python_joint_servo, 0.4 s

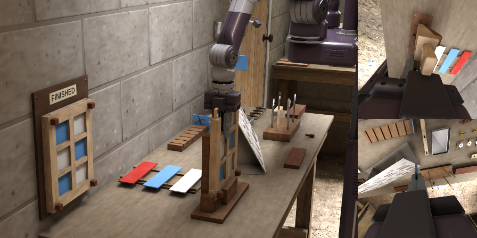R joints -19 29 11 119 0 22 20, 379 -78 342, -1 -1 -100, -1 -100 1, 4. L joints 70 49 27 72 0 31 20, 217 614 231, 0 -1 -100, 100 0 0, 21. Torso joints 941. Base. Camera -238 2093 710, 36 -89 -27, -93 -37 1
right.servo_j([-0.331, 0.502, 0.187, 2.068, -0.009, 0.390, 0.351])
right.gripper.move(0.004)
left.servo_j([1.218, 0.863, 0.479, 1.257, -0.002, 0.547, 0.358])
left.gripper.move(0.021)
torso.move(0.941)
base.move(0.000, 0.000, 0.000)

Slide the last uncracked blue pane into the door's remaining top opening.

right.servo_j([-0.332, 0.503, 0.187, 2.067, -0.010, 0.391, 0.353])
right.gripper.move(0.000)
left.servo_j([1.219, 0.863, 0.481, 1.258, -0.002, 0.543, 0.357])
left.gripper.move(0.016)
